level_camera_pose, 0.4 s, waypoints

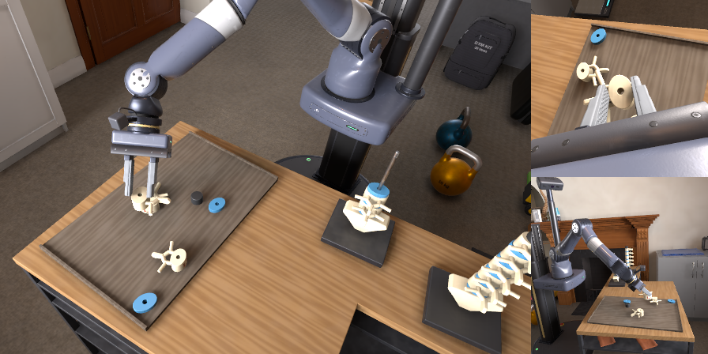R -207 585 488, -2 73 -68, -100 -1 2, 33. Base. Camera 716, 7 73 68, 100 -9 0
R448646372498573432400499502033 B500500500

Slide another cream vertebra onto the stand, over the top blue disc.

R462641378530573439411500455000
